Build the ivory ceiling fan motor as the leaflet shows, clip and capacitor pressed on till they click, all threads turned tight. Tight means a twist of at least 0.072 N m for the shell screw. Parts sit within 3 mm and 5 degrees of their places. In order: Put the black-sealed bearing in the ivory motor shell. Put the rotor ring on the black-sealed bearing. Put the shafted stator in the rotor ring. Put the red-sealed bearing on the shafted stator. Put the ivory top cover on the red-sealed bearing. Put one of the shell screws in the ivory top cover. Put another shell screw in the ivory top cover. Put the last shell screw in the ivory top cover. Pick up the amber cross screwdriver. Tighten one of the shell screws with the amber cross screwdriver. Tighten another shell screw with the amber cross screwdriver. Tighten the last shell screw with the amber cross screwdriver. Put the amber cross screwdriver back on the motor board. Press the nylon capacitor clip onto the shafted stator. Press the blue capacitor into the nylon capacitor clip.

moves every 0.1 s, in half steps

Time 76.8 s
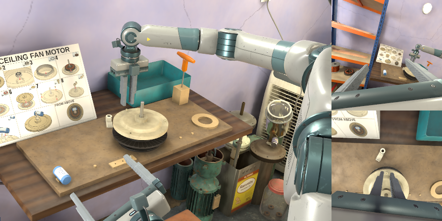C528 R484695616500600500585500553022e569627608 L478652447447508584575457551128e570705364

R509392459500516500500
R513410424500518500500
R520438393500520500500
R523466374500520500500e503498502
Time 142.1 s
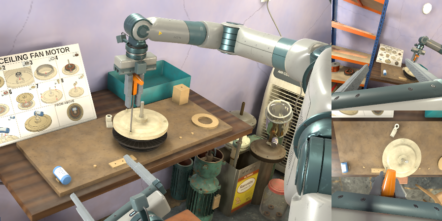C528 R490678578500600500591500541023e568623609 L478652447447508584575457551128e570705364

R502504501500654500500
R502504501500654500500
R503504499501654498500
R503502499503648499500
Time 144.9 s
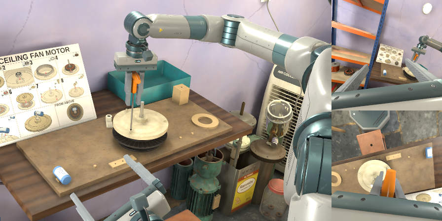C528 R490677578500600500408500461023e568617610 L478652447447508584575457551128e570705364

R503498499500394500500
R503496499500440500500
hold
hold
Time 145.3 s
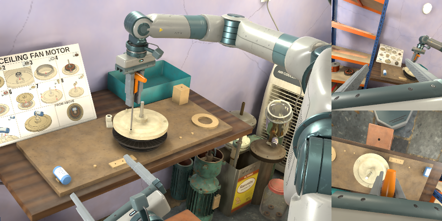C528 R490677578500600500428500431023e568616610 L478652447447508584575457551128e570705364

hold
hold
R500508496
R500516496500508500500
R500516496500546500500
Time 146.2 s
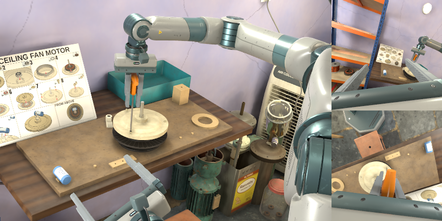C528 R489678578500600500402500483023e568618609 L479652447447508584575457551128e570705364

R501504498500654500500
R501504498499654502500
R501504498499654502500
R501504498499654502500
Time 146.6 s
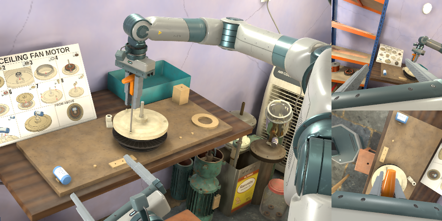C528 R489678578500600500429500571023e568619609 L479652447447508584575457551128e570705364

R501504498500654500500
R500504500500654500500
R500504500500654500500
R501504498502656501500
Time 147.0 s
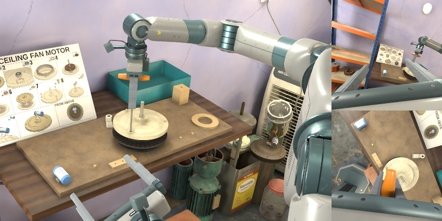C528 R489678578501600500507500600023e567621609 L478652447447508584575457551128e570705364

R501504498502656501500
R503504499501654503500
R502504501501654503500e503510499
R502504501499654502500
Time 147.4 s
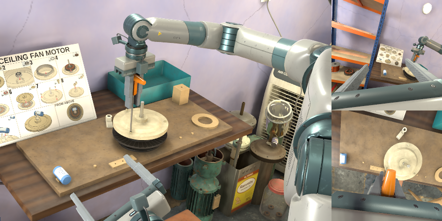C528 R489678578500600500580500560023e568623608 L479652447447508584575457551128e570705364

R502504501500654500500
R503504499500654500500
R501504498502654501500
R503504499502654501500
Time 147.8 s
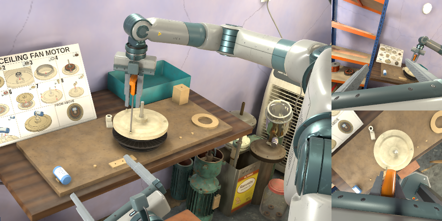C528 R489678578500600500598500478023e568624608 L478652447447508584575457551128e570705364

R503502499502646501500
R503494499500606500500
R503486499500554500500
R501484498500478500500
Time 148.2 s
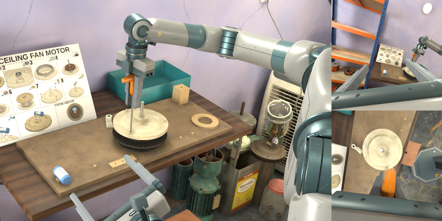C528 R490678578500600500573500431023e568626608 L478652447447508584575457551128e570705364

R501484498500414500500e497468505
R501492498500372500500e502462508
R500494500500356500500e500462507
R500496500499350502500
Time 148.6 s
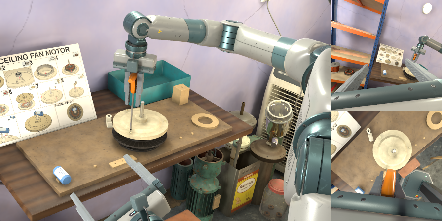C528 R489677578500600500598500481023e568621609 L478652447447508584575457551128e570705364

R501498498499348502500
R501498498499348502500
R502498497500348500500
R501496498500348500500
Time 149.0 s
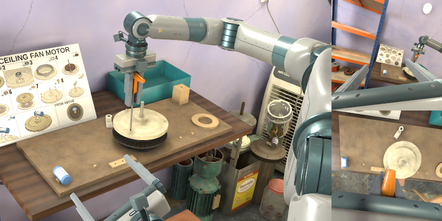C528 R489677578500600500579500561023e568619609 L478652447447508584575457551128e570705364

R499496497500348500500
R501498498500346500500
R502498497499346502500
R502498497499346502500
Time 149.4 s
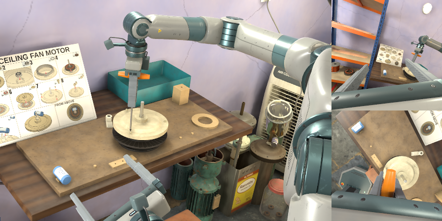C528 R489677578500600500495500600023e568618609 L478652447447508584575457551128e570705364

R502496497499348502500e496486500
R504496498500348500500
R504496498500348500500
R504498498500346500500
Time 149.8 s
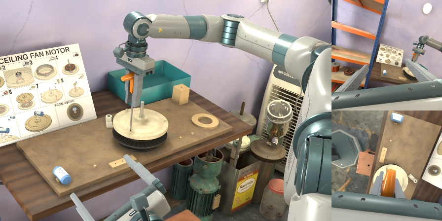C528 R489677578500600500421500562023e568616610 L478652447447508584575457551128e570705364

R503498499500346500500
R503498499500346500500
R503498499500348500500
R503496499500348500500
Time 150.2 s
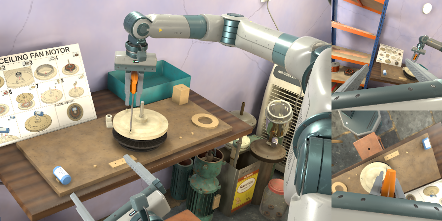C528 R489677578500600500402500481023e568616610 L478652447447508584575457551128e570705364

R503496499500356500500
R503496499500394500500
R504498498500440500500
hold
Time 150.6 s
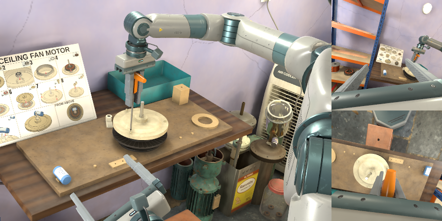C528 R490677578500600500426500433023e568615610 L478652447447508584575457551128e570705364

hold
R501498498
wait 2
R501506498
R503514499500508500500
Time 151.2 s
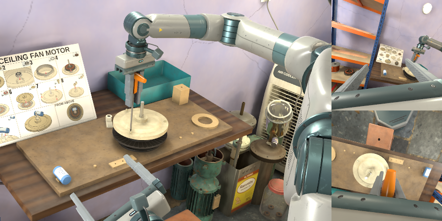C528 R490677578500600500428500431023e568615610 L478652447447508584575457551128e570705364

R503516499500546500500
R501508498502592501500e497502498
R501504498500628500500
R499502497500646500500
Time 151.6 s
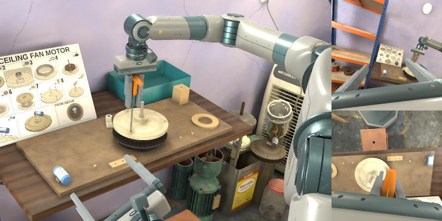C528 R490679578500600500407500463023e568616610 L479652447447508584575457551128e570705364

R498502499500652500500
R498502499500654500500
R500502500499654502500
R500502500501654503500
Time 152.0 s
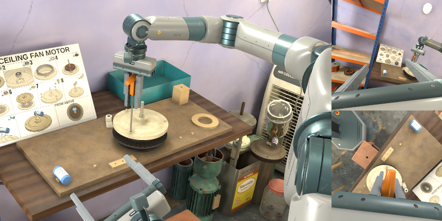C528 R489679578501600500411501545023e568617609 L478652447447508584575457551128e570705364

R500502500501654503500
R500502500502654501500
R500502500500654500500e497506498
R500502500500654500500
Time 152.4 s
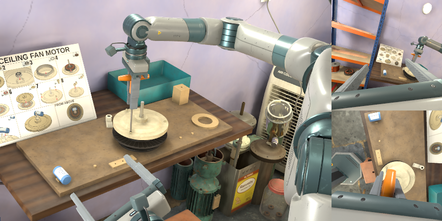C528 R489679578501600500476500597023e567619609 L479652447447508584575457551128e570705364

R500502500501654503500
R502502501501654503500
R502502501501654503500
R502502501501654503500
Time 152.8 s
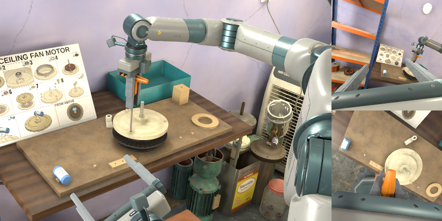C528 R489679578500600500557500582023e568620609 L479652447447508584575457551128e570706364

R502502501502654501500
R502502501502654501500
R502502501500654500500
R502502501502654501500
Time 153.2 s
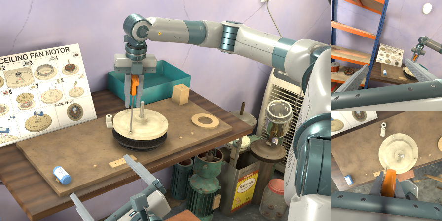C528 R489679578500600500599500511023e568622609 L478652447447508584575457551128e570706364

R503502499502656501500e499510497
R503502499502648501500
R503494499502608501500
R501484498500552500500
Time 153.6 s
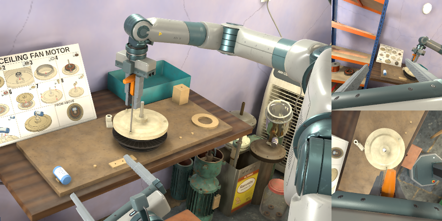C528 R490679578500600500577500436023e568623609 L478652447447508584575457551128e570705364

R500484500500476500500
R500484500500414500500
R501492498500372500500
R501494498500356500500
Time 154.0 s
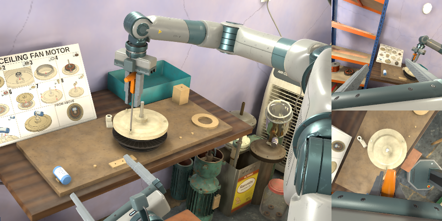C528 R489677578500600500592500461023e568622609 L478652447447508584575457551128e570705364

R499498497500350500500
R499498497499348502500
R499498497499348502500
R501496498499348502500e499486502
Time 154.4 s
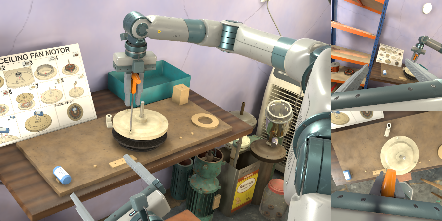C528 R489677578500600500590500543023e568621609 L478652447447508584575457551128e570705364

R501496498501348503500
R501496498502348501500
R502498497500348500500
R502498497500346500500
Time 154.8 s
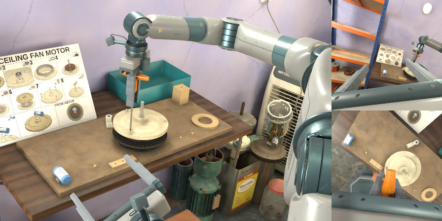C528 R489677578500600500527500596023e568619609 L478652447447508584575457551128e570705364

R502498497500346500500
R502496497500346500500
R502496497500348500500
R504496498500348500500
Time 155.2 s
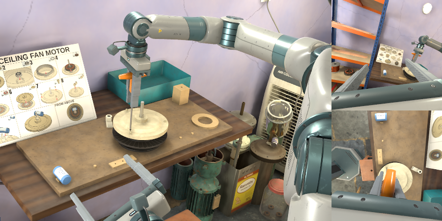C528 R489677578500600500445500583023e568618609 L478652447447508584575457551128e570705364

R504498498500348500500
R504498498500346500500e499486502
R503498499500346500500
R503498499500346500500
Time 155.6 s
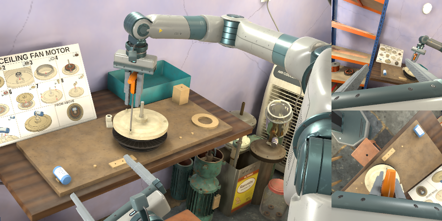C528 R489677578500600500401500513023e568616610 L478652447447508584575457551128e570705364

R504496500500348500500
R504498500500356500500
R503498499500394500500
hold
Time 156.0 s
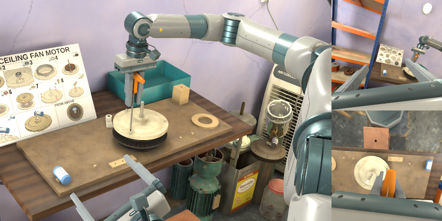C528 R490677578500600500417500444023e569615610 L478652447447508584575457551128e570705364

hold
hold
hold
R503496499500498500500
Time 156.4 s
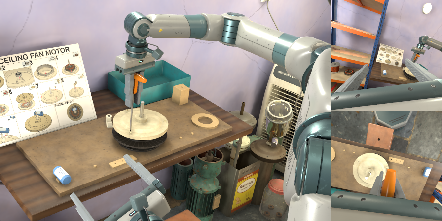C528 R489677578500600500428500431023e568615610 L478652447447508584575457551128e570705364

hold
hold
hold
R502506497
R502514497500508500500
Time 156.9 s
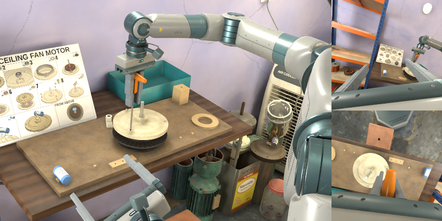C528 R490677578500600500428500430023e568615610 L478652447447508584575457551128e570705364

R502516497500548500500
R501510498500594500500
R501504498500630500500
R501504498500646500500
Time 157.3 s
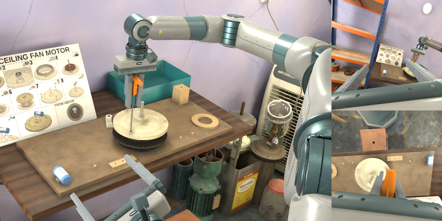C528 R490678578500600500411500454023e568617610 L479652447447508584575457551128e570705364

R500504500500652500500
R500504500500654500500
R500504500500654500500e497504498
R502504501500654500500
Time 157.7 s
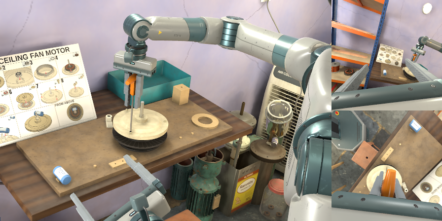C528 R489678578500600500411500545023e568618609 L478652447447508584575457551128e570705364

R502504501500654500500
R502504501500654500500
R503504499500654500500
R503504499500654500500
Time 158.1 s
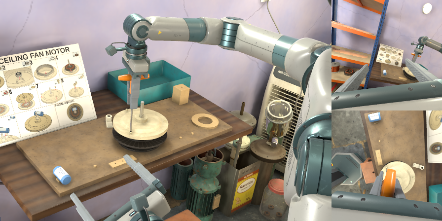C528 R489678578500600500476500597023e568619609 L478652447447508584575457551128e570706364

R503504499500654500500
R503504499500654500500
R503504499500654500500
R503504499500654500500
